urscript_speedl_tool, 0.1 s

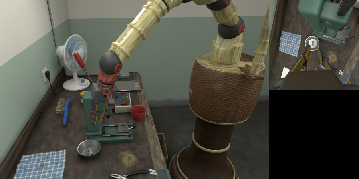R -157 505 688, -26 96 12, 87 18 45, 28. Camera 702, 0 46 89, 100 0 0

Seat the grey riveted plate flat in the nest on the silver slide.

speedl(in_tool([0.009, -0.074, 0.217, -0.31, -0.37, 0.05]), a=5)
rq_move(201)
